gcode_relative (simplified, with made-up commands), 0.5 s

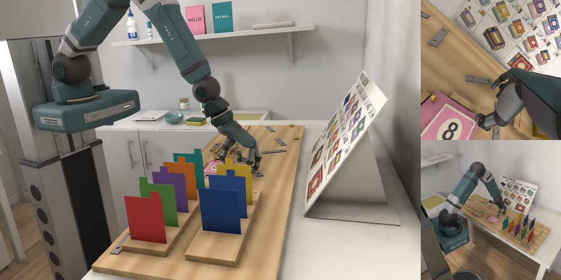R 568 107 43, -19 -3 -98, 97 17 -19, 45, tips 15 5 121, 15 88 122, 6 43 74. Base. Camera 992 -650 414, -53 79 -31, 84 53 -9

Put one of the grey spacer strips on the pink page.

G91 G1 X25.4 Y28.0 Z-6.7 A-0.1 B-0.2 C2.6 S45.3
